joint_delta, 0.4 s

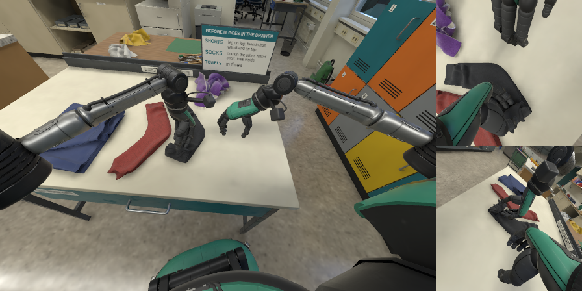R joints 62 70 -55 113 93 -60 -27, 478 -202 850, -1 -1 -100, 46 89 -1, 54, tips 15 12 125, 21 81 125, 4 81 125, -13 82 122, -27 83 110. L joints 85 11 -78 75 73 -95 22, 489 -16 822, -48 40 -79, -61 50 62, 26, tips 15 -26 124, 21 -68 125, 4 -67 126, -13 -68 122, -27 -70 109. Torso joints 188. Base. Head -17 41. Camera 163 -25 1226, 58 -22 -79, -29 -96 6

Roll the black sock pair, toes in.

R500500500500500500500499m500500500l500500500 L507480511468492522486513t500506500i500494500m500494499r500493500l500494500
